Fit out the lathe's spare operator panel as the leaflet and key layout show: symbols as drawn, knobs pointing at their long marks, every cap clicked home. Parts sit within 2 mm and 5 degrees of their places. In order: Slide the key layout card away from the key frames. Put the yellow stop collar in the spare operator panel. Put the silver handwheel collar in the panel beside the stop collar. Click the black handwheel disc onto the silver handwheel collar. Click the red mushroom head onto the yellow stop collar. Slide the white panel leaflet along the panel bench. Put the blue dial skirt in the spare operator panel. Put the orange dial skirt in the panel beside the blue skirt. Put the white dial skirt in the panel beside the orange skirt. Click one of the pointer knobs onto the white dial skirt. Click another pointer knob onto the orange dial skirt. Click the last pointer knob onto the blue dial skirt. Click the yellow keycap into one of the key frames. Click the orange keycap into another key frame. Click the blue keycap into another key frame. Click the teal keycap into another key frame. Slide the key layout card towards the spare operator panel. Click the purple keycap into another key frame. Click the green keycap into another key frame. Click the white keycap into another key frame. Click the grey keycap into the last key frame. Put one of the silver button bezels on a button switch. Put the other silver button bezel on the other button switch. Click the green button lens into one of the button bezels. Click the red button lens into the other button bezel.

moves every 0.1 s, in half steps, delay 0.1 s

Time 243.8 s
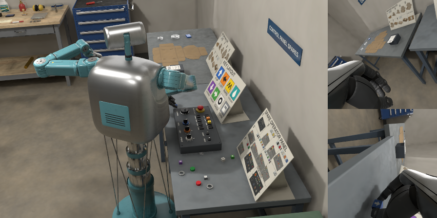C531 R500814779563577500500500600005t515531624i516559626m506544568e520741717 L376741791500600500456500410008t515465625i524442625m506441626e312702721

R506492500500500535500
R506492500501500537500m500500497
R506492500501500537500
R508494500499500537500m500501497e543486476
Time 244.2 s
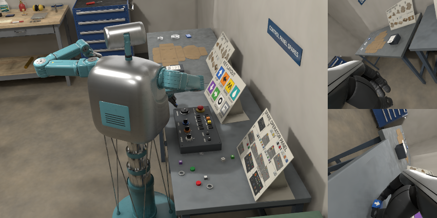C531 R500813779541591500500500600005t515531624i516559626m506544565e531739712 L376741791500600500456500410008t515465625i524442625m506441626e312702721

R508494500500500535500e539486477
R506494501500502535500
R506496500499502537500
R508494500501500537500
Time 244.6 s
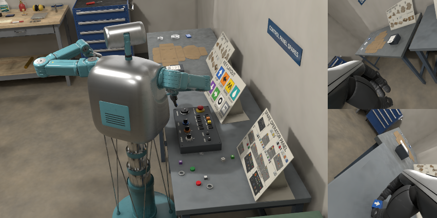C531 R501812779517599499500501600006t515531624i516559626m506545563e540737707 L376741791500600500456500410008t515465625i524442625m506441626e312702721

R508496500502500535500
R506502500500500535500
R506506500499500537500
R508508500501500537500
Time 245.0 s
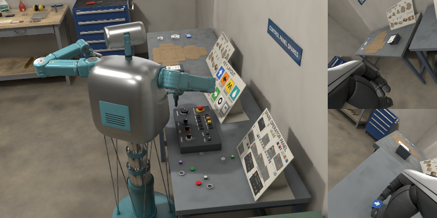C531 R501812779491600499500501600006t515531624i516559626m506545563e546736701 L376741790500600500456500410008t515465625i524442625m506441626e312702721

R508508500501500537500
R506508500499500537500e513484499
R506506500500500533500e509480506
R506506500501500529500e505486505
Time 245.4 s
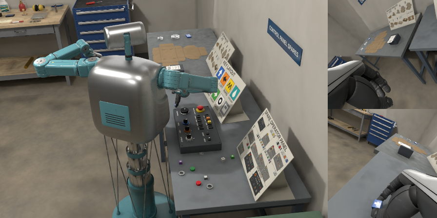C531 R501813779465594499500501600006t515531624i516559626m506545563e549735699 L376741790499600500456500410008t515465625i524442625m506441626e312702721

R506504500500500525500e500500498
R506506501500502527500t502510497
R503506503501500531500
R504510499500500535500
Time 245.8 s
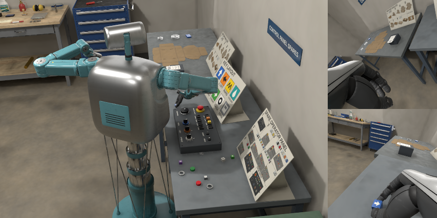C531 R502814780448585500500501600006t516531624i516559626m506545563e549736698 L376741791499600500456500410008t515465625i524442625m506441626e312702721

R505510497501500537500
R502512499501500529500
R500516498502500515500
R500512500
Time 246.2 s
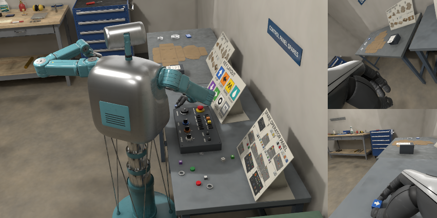C531 R502816779430571500500501600006t516531624i516559626m506545563e542750692 L376741790499600500456500410008t515465625i524442625m506441626e312702721

R500508500
hold
hold
hold
Rt501505499i501495498
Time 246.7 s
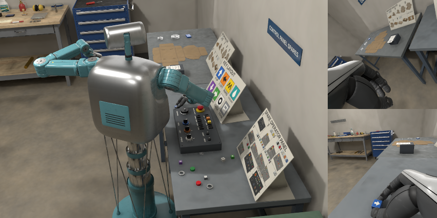C531 R502817779429571500500500600006t516531624i516559626m506545563e540751692 L376741791499600500456500410008t515465625i524442625m506441626e312702721

Rt499500500i500499500
Rt500499500i500501500
Rt500498500i500501500
Ri500502500
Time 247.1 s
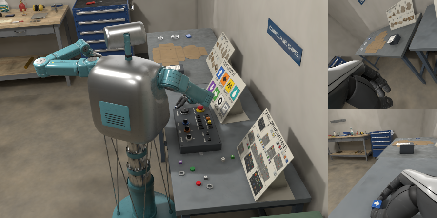C531 R502817779429571500500500600008t516529624i516561626m506545563e540751692 L376741791499600500456500410008t515465625i524442625m506441626e312702721

Rt500498500i499503500
Rt500492500i499510500m500499504
Ri499510499
Rt500496500m500499508
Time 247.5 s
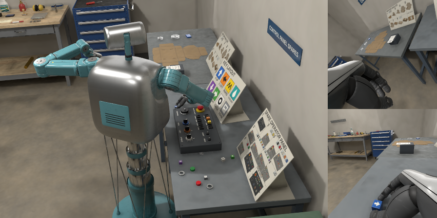C531 R502817779430571500500500600016t516524624i516567626m506544565e540751692 L376741791499600500456500410008t515465625i524442625m506441626e312702721

Ri500503500m500499507
Rm500500506
hold
R506492500
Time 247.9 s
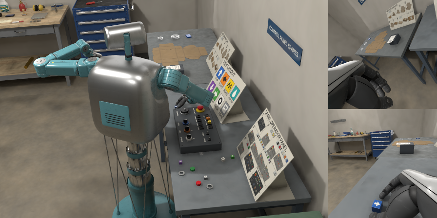C531 R502817779430571500500500600021t516522624i515572626m506543573e540751692 L376741790499600500456500410008t515465625i524442625m506441626e312702721

R516480500m500500501
R525470500
R527468500
R516472500498498491500
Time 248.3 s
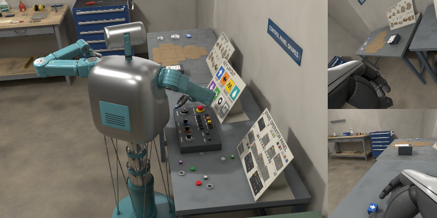C531 R506813779430571500500500600021t516522624i515572626m506543574e543749691 L376741791499600500456500410008t515465625i524442625m506441626e312702721

R502480500499498479500e535454507
R489484501499500469500e539434518
R484486500498500465500e533418533
R485486501500500465500e522412545
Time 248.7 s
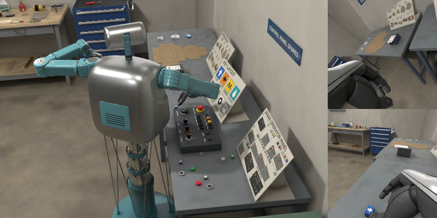C531 R506809780442582500500501600021t516522624i515572626m506543574e550741692 L376741790499600500456500410008t515465625i524442625m506441626e312702721

R488490499499500471500e508424543
R488492497499500473500
R486490497499500471500
R486488499500500467500
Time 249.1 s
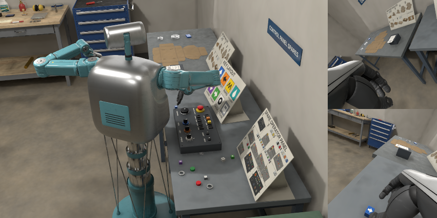C531 R504807779461592499499501600021t516522624i515572626m506543574e552726700 L376741791499600500456500410008t515465625i524442625m506441626e312702721

R487488501501500463500
R485488502501500463500
R483490502501500463500
R485490502500500465500e478494530
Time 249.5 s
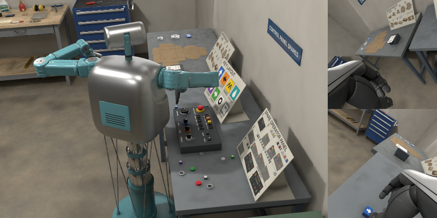C531 R502805779486599500500500600021t516522624i515572626m506543574e551728701 L376741791499600500456500410008t515465625i524442625m506441626e312702721

R489492501500500475500
hold
hold
hold
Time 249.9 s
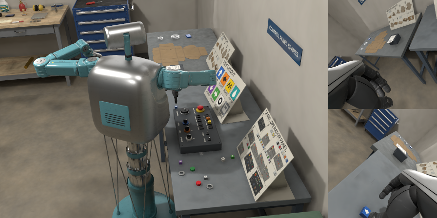C531 R501804779500600500500500600021t516522624i515572626m506543574e547728705 L376741791499600500456500410008t515465625i524442625m506441626e312702721

hold
R498516500t500504500i500495500
R499532498500498500500t500502500i500496499
R499526498t500507499i500492498m500500498
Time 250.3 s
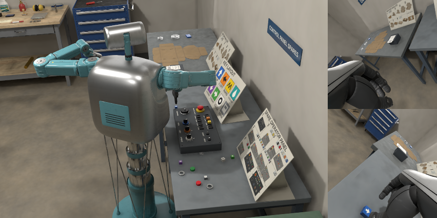C531 R501806779500600500500500600018t516524624i515570626m506543574e547728705 L376741791499600500456500410008t515465625i524442625m506441626e312702721

R498510500t500499500i499500500m500500501
Rt500502500i500498500m500501500
R500500500t500499501i500501501m500500501
Rt500501500i501498500
R502506500i500501500
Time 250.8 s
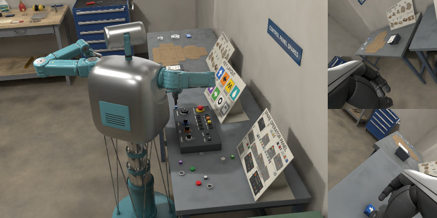C531 R501808779500600500499500600014t516526624i515567625m507544574e546730705 L376741791499600500456500410008t515465625i524442625m506441626e312702721

R502518500502498500500
R500526500t499500500i499501500
R500528500500498500500
R500524500
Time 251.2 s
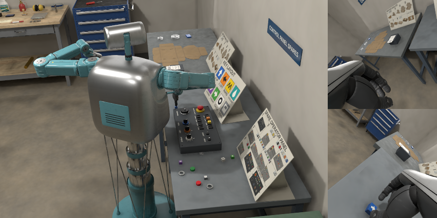C531 R501812779500600500498500600013t516527624i515567625m507543574e545732705 L376741791499600500456500410008t515465625i524442625m506441626e312702721

R500520500
R500514500
hold
hold
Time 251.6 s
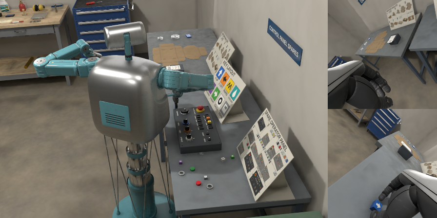C531 R501816779500600500498500600014t515527624i515568625m507543574e544735705 L376741790499600500456500410008t515465625i524442625m506441626e312702721

hold
Rt500504500i500496500
hold
Rt500504500i500496500
Rt500503500i500496500
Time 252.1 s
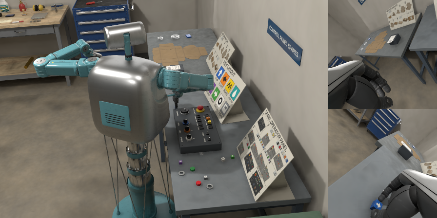C531 R501816779500600500498500600009t515530624i515564625m507543574e544735705 L376741791499600500456500410008t515465625i524442625m506441626e312702721

Rt500503500i500496500
Rt500503500i501495500
R500492500t500501499i500498499
R500476500t501505498i501494498m500500498e510482502
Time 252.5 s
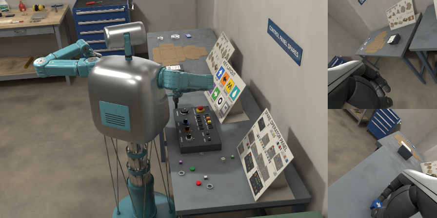C531 R501816779500600500498500600006t515531624i515562626m507543574e544735705 L376741790499600500456500410008t515465625i524442625m506441626e312702721

R506460491t501507498i501493498m500500497e521470497
R520450478m500500497
R536442462m500500497
R551438445500498500500t501507498m500500497
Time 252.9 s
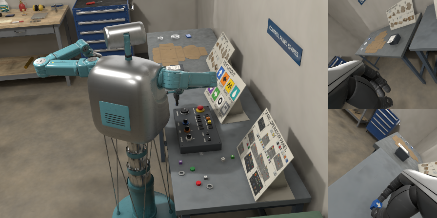C531 R504807776500600501498499600005t515532624i516561625m507543571e548730703 L376741791500600500456500410008t515465625i524442625m506441626e312702721

R560442432m500500497
R565448428e559450422
R568454424m500500497
R571462421498498500500
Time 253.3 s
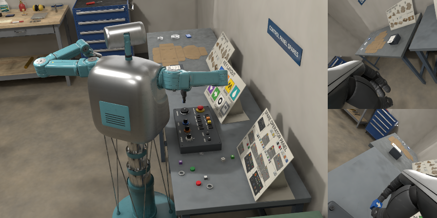C531 R516795763500600501497499600005t516532624i516561625m507543568e561721689 L376741791500600500456500410008t515465625i524442625m506441626e312702721

R574472419m500500497
R574482417
R574494417500498502500i501493498m500501498
R574508417
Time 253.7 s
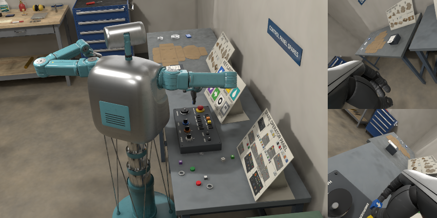C531 R532790746500600501496499600005t516532624i516561625m507544565e569713668 L376741790500600500456500410008t515465625i524442625m506441626e312702721

R568520424498498500500
R557530436
R546534449
R534536463
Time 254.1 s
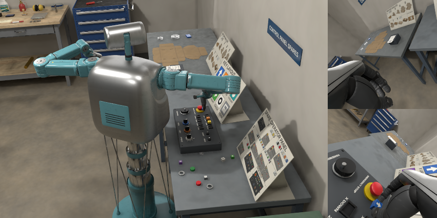C531 R545794731500600500494500600005t516532624i516561625m507545564e569710649 L376741790500600500456500410008t515465625i524442625m506441626e312702721

R522528479
R509516490
R500504498500498500500
hold
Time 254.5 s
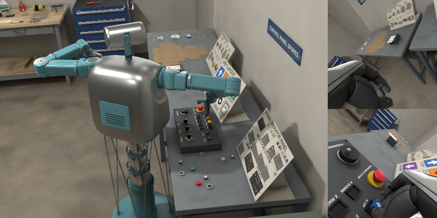C531 R549799727500600500494500600005t516532624i516561625m507545564e569711645 L376741790499600500456500410008t515465625i524442625m506441626e312702721

hold
R501500502
R501504504
R501508504
R501510502
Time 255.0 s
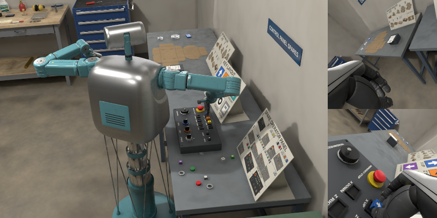C531 R549799727500600500494500600005t516532624i516561625m507545564e569711646 L376741790499600500456500410008t515465625i524442625m506441626e312702721

R500512500
R500512498
R500512500e501500511
R500510502
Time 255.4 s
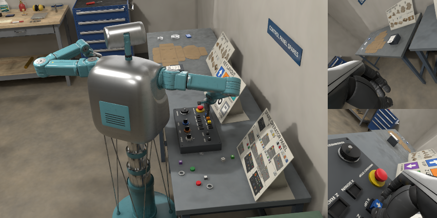C531 R549801727500600500494500600006t516532624i516560625m507545564e569712647 L376741790499600500456500410008t515465625i524442625m506441626e312702721

hold
hold
R502502500t500506499i501497499m500500499
R502500500t500502500i500499500
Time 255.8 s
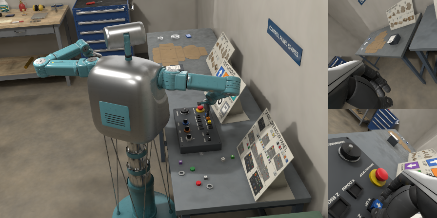C531 R549802727500600500494500600006t516531624i516559625m507545564e569711648 L376741790499600500456500410008t515465625i524442625m506441626e312702721

R500500500t500499500i500501500m500500501
R500498500t500499500m500500501
R500484500t500498500i500502500
R502468499500502500500t500498500i500503500
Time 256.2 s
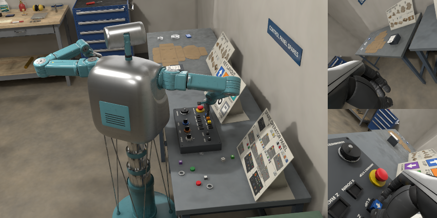C531 R549802727500600500494500600009t516529624i516561625m507545564e569711647 L376741790499600500456500410008t515465625i524442625m506441626e312702721

R504448493500508500500t500497500
R511434482500514500500t500499500i500504500m500500503
R518420469500520500500i499504500m500500504
R525412459500524500500m500499504
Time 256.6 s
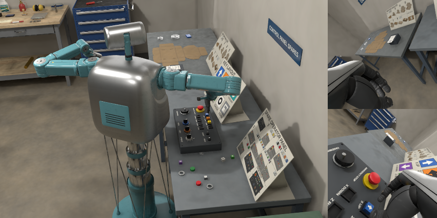C531 R550792726500600500499500600013t515527624i516564625m507544565e568708641 L376741791499600500456500410008t515465625i524442625m506441626e312702721

R527410451500524500500m499500503
R529410450500522502500t500499500m499498504
R529408450500522502500m500499504
R529408451500522500500e456500429
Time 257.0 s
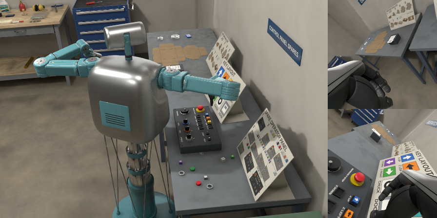C531 R555773716500600501516499599013t516527624i515567625m506543570e562704623 L376741790500600500456500410008t515465625i524442625m506441626e312702721

R529410451498520500500m500500502e461508441
R528412453498520500500m500501502
R525420459500518500500
R521430464500518500500
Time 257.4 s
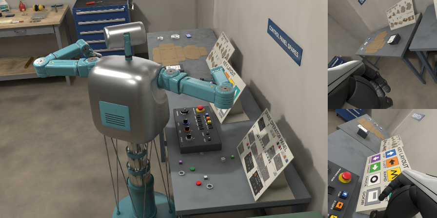C531 R561754706500600501531499595014t515526624i515567625m506543573e554705610 L376741790500600500456500410008t515465625i524442625m506441626e312702721

R517446471498518501500
R514460479498516501500
R509478488500510500500
hold
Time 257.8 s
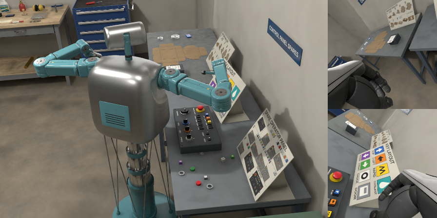C531 R565742699500600500542500591014t515526624i515567625m507543574e550705606 L376741790499600500456500410008t515465625i524442625m506441626e312702721

hold
hold
B500500497
B500500490
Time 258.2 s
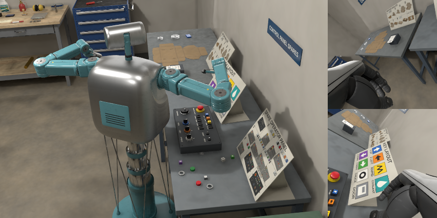C531 R565741699500600500544500590014t515526624i515567625m507543574e550705605 L376741791499600500456500410008t515465625i524442625m506441626e312702721

B499499481
B499499470
B499498460
B499498451
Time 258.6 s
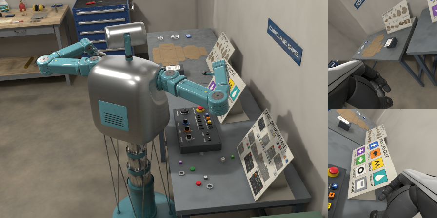C531 R567741689500600500550500587014t515526624i515567625m507543574e546705599 L385741794500600500450500413008t515465625i524442625m506441626e315702727

B498498444
B498498437
B498498431
B497497426
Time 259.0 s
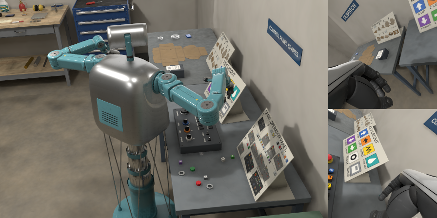C531 R568741665500600500565500576014t515526624i515567625m507543574e532705580 L407741800500600500435500424008t515465625i524442625m506441626e326702746

B497497423
B498497421
B498498421
B497498422
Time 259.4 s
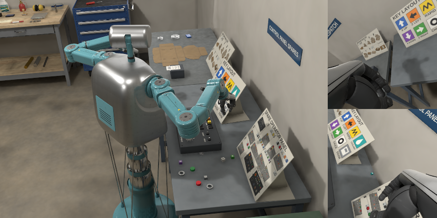C531 R562741632500600501581499559014t515526624i515567625m507543574e508705559 L438741802500600500419500441008t515465625i524442625m506441626e346702768

B497497424
B498497428
B498498433
L500500502498500500500 B498498439
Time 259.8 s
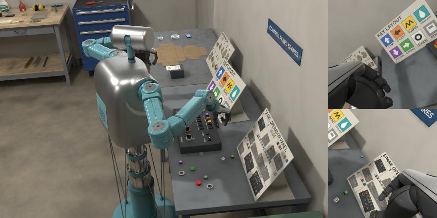C531 R550741603500600501592499539014t515526624i515567625m507543574e480705544 L467741796500600501408500461008t515465625i524442625m506441626e370702785

B498498446
L500500500 B499498454
B499499463
B499499473
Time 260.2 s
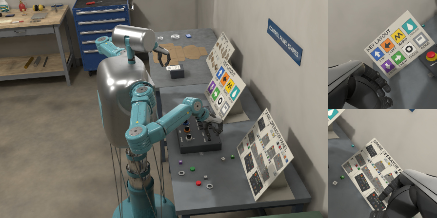C531 R538741585500600500597499524014t515526624i515567625m507543574e458705538 L487741789500600500403500476008t515465625i524442625m506441626e390702793

B499499483
B500500493
B500500494
B500499487
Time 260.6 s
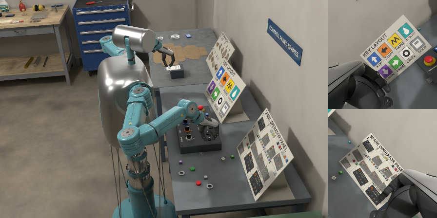C531 R534741581500600500598500520014t515526624i515567625m507543574e450705536 L492741787500600500402500480008t515465625i524442625m506441626e397702796

B501499476
B501499465
B500498456
B500497448
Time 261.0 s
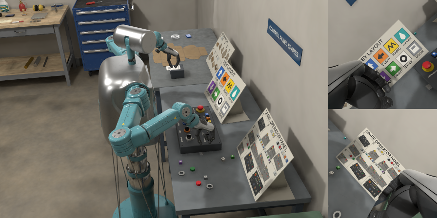C531 R527741573500600500599500512014t515526624i515567625m507543574e441705536 L502741781500600500401500488008t515465625i524442625m506441626e406702798

B501497440
B501497434
B501497429
B501497425
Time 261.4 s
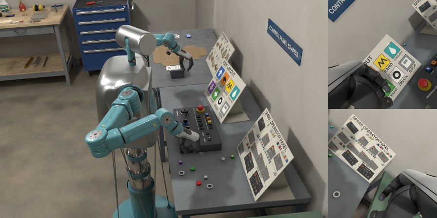C531 R508741556500600500600500493014t515526624i515567625m507543574e418705535 L522741766500600500400500507008t515465625i524442625m506441626e430702800

B500496422
B500496421
B501496421
B501497422
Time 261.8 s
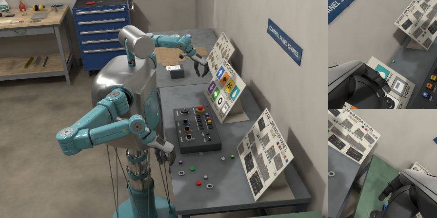C531 R479741541501600500595499470014t515526624i515567625m507543574e388705542 L543741741500600500405500530008t515465625i524442625m506441626e461702796

B501497425
B501497429
B501496434
B500497440
